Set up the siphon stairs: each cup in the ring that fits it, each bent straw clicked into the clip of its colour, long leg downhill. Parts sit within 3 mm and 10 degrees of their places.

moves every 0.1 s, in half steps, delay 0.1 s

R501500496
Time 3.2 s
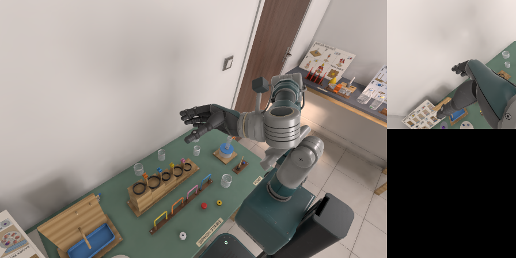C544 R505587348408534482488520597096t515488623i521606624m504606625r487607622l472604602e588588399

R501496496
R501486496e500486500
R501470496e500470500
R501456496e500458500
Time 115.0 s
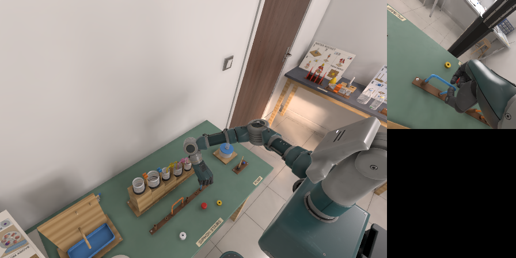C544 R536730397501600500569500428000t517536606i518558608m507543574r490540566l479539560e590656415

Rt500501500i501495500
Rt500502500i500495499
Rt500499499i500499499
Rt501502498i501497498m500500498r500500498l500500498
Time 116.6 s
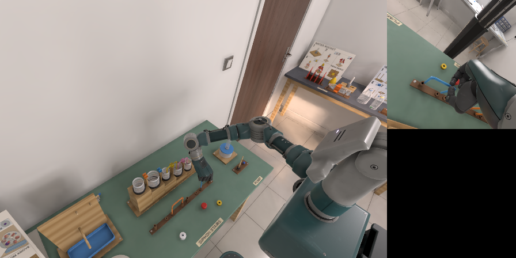C544 R534722397500600501565500424000t517537606i519552608m507543564r490541557l479541552e591653416

R469466500500556498500
R471468501500564498500
R471468499502564500500m500501499r500502499
R470468497502564500500e524486510
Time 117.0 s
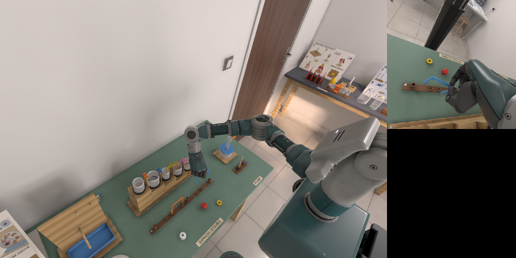C544 R528715397502600501531501405000t517537606i519552608m507544563r490542557l478542551e592651418

R469466498502564500500
R469466498502564500500
R469468498502564500500
R469468500502564499500
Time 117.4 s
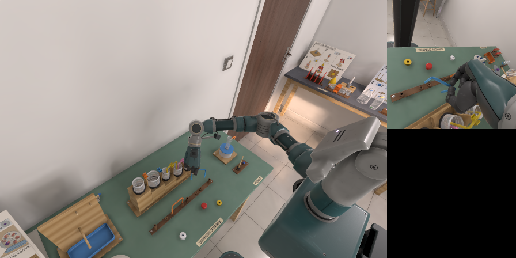C544 R521708397503600502486503401000t517538606i519552608m507545562r490543556l478542551e598648420

R469468500500564498500t501506497i501493496e523480508
R469468498500564498500e523476508
R469470498500564500500e521476507
R469470498500564500500
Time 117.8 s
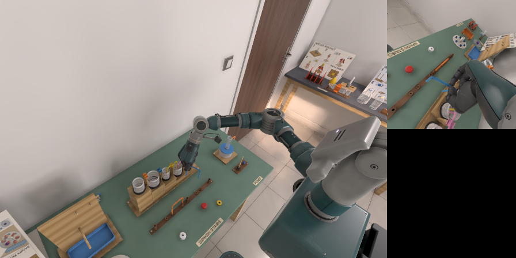C544 R515702398505600501443504418000t517538606i519552608m507545562r490543556l478542551e602644421

R467468500500564498500
R468470498500564498500
R466470498500564498500
R467472500500564498500
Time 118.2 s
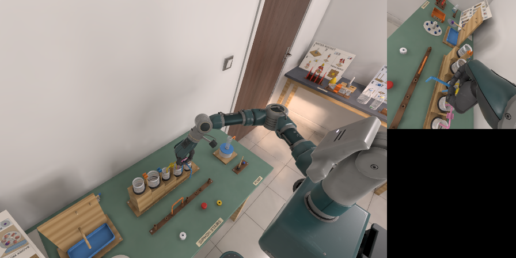C544 R508696398506600499413505451000t517538606i519552608m507545562r490543556l478542551e604639422

R465472499500564498500e482460499
R466474498498564500500
R464476497498564500500
R463478499499564498500
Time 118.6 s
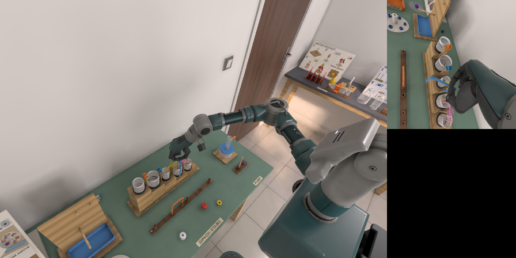C544 R501690399506600496400506495000t517538606i519552608m507545562r490543556l478542551e601631422

R461480498499564498500
R459484498500566498500
R459490498500566500500
R457496499498564500500e436488476
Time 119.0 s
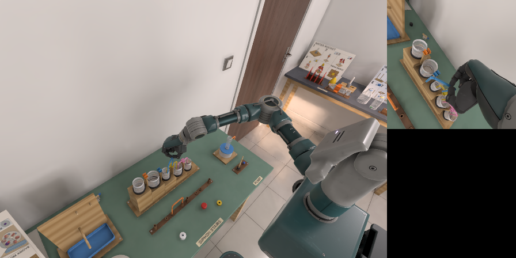C544 R493687399505600492408508539000t517538606i519552608m507545562r490543556l478542551e592627420

R457504499498560500500e435494473
R459514500500546500500
R464522497500528500500
R478516498500512500500
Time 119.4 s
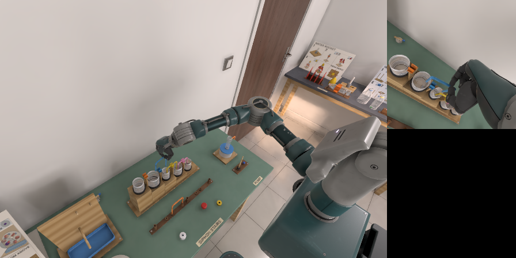C544 R484688400501599490429508570000t517538606i519552608m507545562r490543556l478542551e579626415

R490506498500504500500
hold
hold
R501510494497504495500
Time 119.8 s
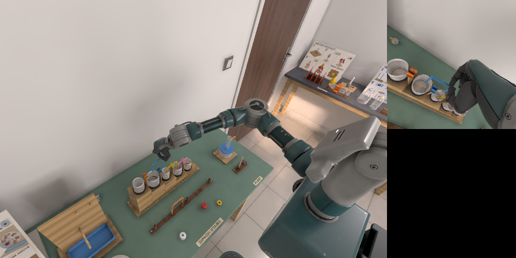C544 R482690400501599490432509573000t517538606i519552608m507545562r490543556l478542551e576628413

R502526492492508490500
R502542492494508492500
R501550496497504497500
R502554499
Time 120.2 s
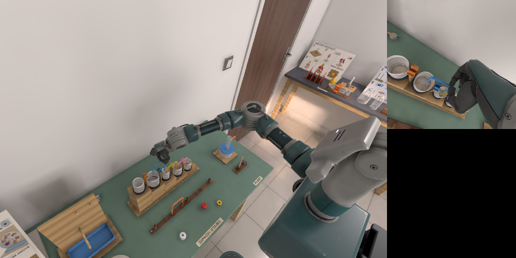C544 R482696399505599486436514575000t517538606i519552608m507545562r490543556l478542551e574630412

R502550499e497524497
R501538496
R501526496
R501520496
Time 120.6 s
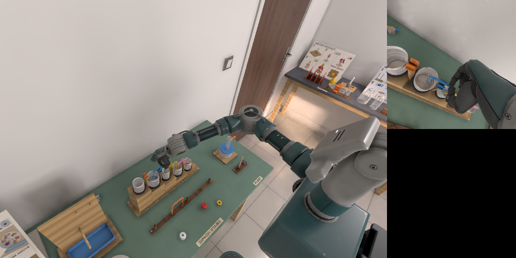C544 R482706399506599485436515575000t517538606i519552608m507545562r490543556l478542551e573635411

R500516498
R500510498
hold
hold
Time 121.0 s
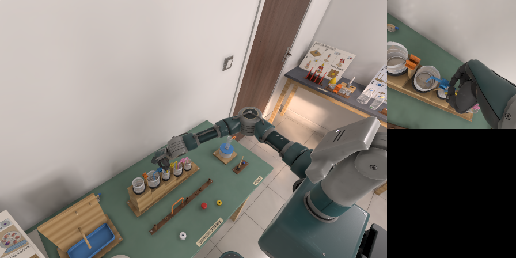C544 R482709399505599485435515575000t517538606i519552608m507545562r490543556l478542551e573637411

hold
Rt501503499i501496498
Rt499500500i500499500
Rt500499500i500501500
Rt500498500i500502500
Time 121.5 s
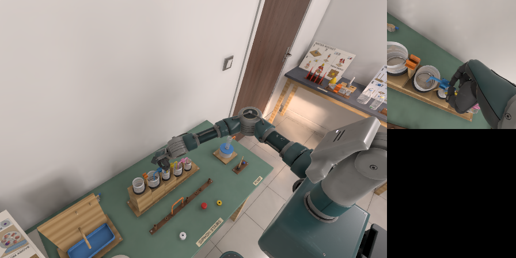C544 R483709399505599485436515575000t517537606i519553609m507545562r490543556l478542551e573637411

Rt500498500i500503500
Rt500497500
Rt500493500i499509499m500499504r500498503l501498502
Rt501495500m500498507r500499503l501497503
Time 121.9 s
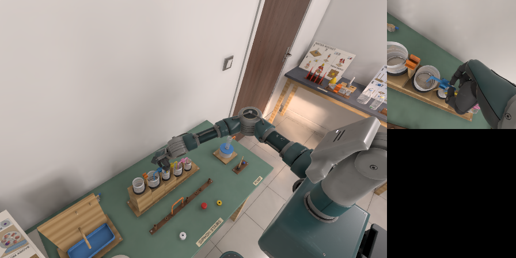C544 R483709399505599485436515575003t517533606i519557609m507545563r490543556l478541551e573637411

Rt500498500i499506499m500499508r500498507l500499504
Rt500501500m500500507r500500504l500499503
R499492496502496500500t500497500i499504500r500500502
R499478496505490503500t500496500m499500503r500500502l500500502
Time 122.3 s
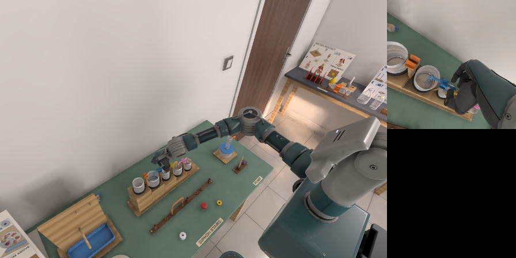C544 R483708399506599486435514574008t517531606i518564608m507544572r490541562l478539556e573637411

R498470493513472507500
R494476490522450512500r500500502l501500502e518482511
R494486490522432512500m500500501r500500502l501500502e527486517
R494494490511424507500e527492515
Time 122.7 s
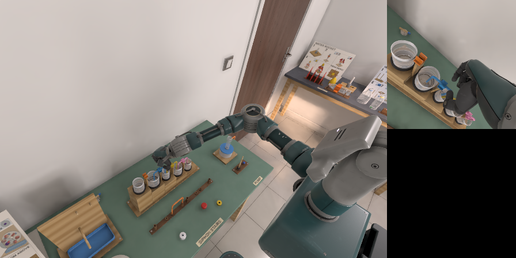C544 R482704399502600497418503557013t517527606i517567608m506543574r490541564l479539558e576634413

R498500493501424502500l500500502e527496515
R495494495500426502500r500499501
R495498495500430502500e505502503
R493496494500432502500
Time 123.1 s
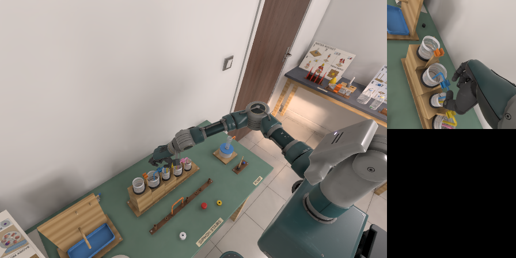C544 R481704397501600500400501507013t517527606i517567608m506543574r490541566l479539560e581633415

R494500492500432500500
R496504491500428500500
R496502493500424500500
R498508493500432500500
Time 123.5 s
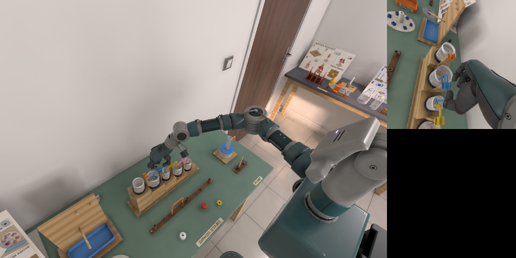C544 R480704397501600500409501458013t517527606i517567608m506543574r490540566l479539560e580638415

R496512491500446500500
R498518491500468500500
R501522494
R502522499
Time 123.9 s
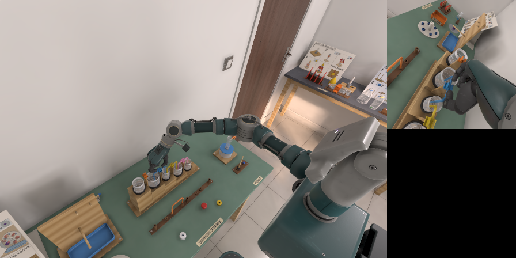C544 R479707396501600500427500431013t517527606i517567607m506543574r490540566l479539560e574647410

R502522499
R502524499
hold
Ri500500502
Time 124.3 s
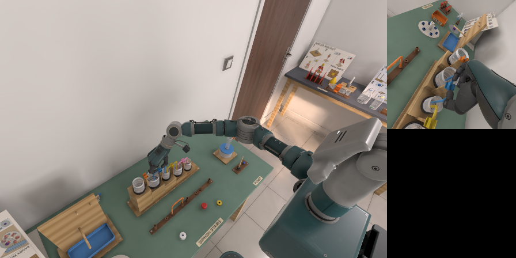C544 R479708396500600500427499431013t517527605i517567606m506543574r490540566l479539560e573648409

Rt500500501i500500501
R502518499t500502501i500499501m500500499r500500499l500500499
R502498499t500501501
R503472497500500500500i500500501m501500500r500500501
R508460484500488502500i500501501m500500501r500500501l501500500
R521460466500472502500t500502500i500498500m500500499r499500500e499480504
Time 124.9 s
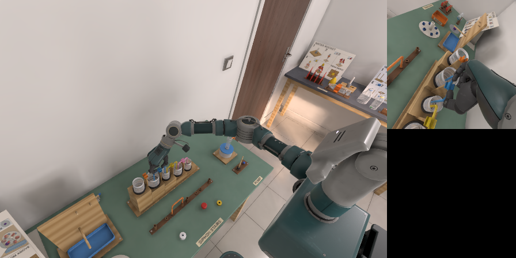C544 R479706396501600499427500431012t517528606i517567607m506543574r490540565l478539559e574647410

R529484452500456500500t500500501i500499500m499500500r499500500
R529502452502446499500t500500499r500500499
R527520451500440498500t500503499i500498499m500500499
R526522455500438500500t500501500i500500501m500500501r501500500
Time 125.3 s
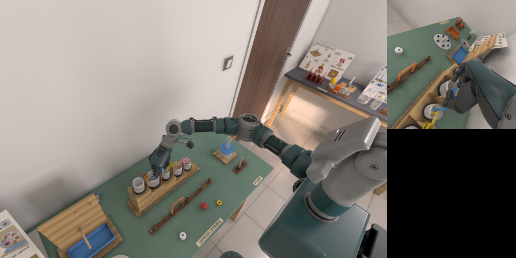C544 R484702388500600500449500414011t517529606i518566607m506543574r490540566l479539559e573646410

R526526455500436500500t500501500i500498500m501500500
R526528455500436498500t500503499i500496499m500500498r500500498l500500498e463510466
R526532455500438498500t500499500i500499500m500500501r499500500l500500501e459510465
R525532459502438499500t500501500i500498500m500500501l500500501e460510463
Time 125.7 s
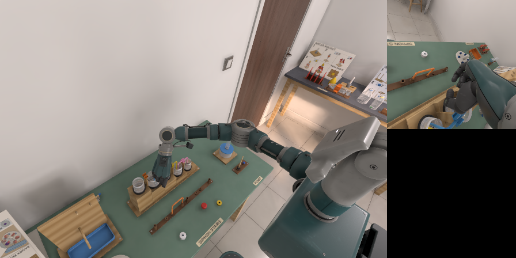C544 R489707379500600499492499400008t517531606i518564607m506543573r490540565l479539559e566649404

R525534459502438500500t500499501i500501501r500500501e462512464
R523534458500438500500
R524534461500438498500
R524534461502438499500
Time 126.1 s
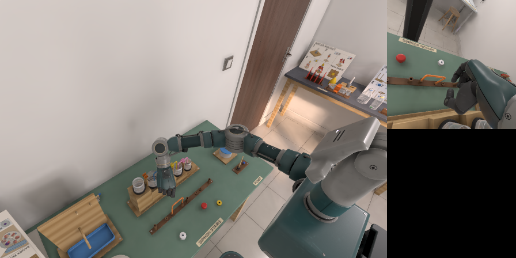C544 R494714371500600500536500407007t517531606i518564608m506543574r490540566l479539560e559652397

R524532461502448500500
R522530462500464500500
R514520477500480500500
R507510489
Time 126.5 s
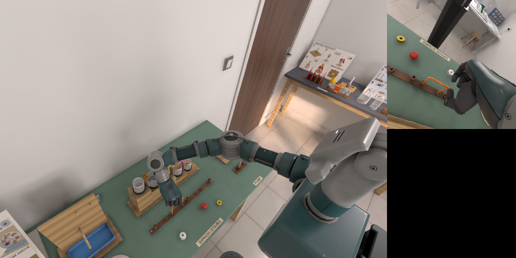C544 R498721364500600500567500425007t517531606i518564608m506543574r490540566l479539560e555655391

hold
hold
hold
hold
R503518497i500499500
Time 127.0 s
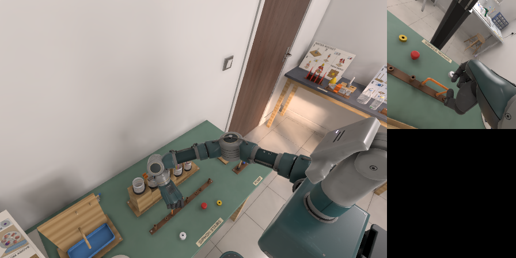C544 R499722363500600500569500428007t517531606i518564608m506543574r490540566l479539560e555655391

R503534495e495512488
R503538495
R501528496i500499500
R500516498t500501500
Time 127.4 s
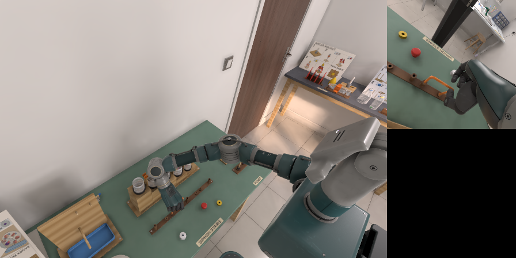C544 R499728363501600500569500428007t517531606i518563608m506543574r490540566l479539560e554657389

hold
hold
Rt500502500i500497500
Rt500504500i500495500
Rt500504500i501495500
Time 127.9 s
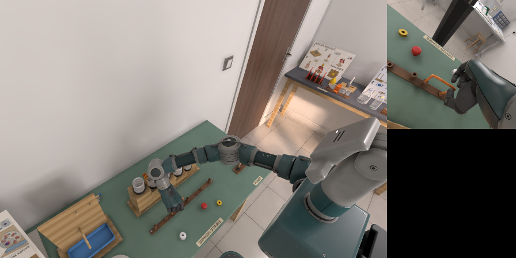C544 R499730363500600500569500428006t517532606i518562608m506543574r490540566l479539560e554658388

Rt500503500i501495500
Rt500502500i501495500
Rt500502500i500495500
Rt500502500i500495500
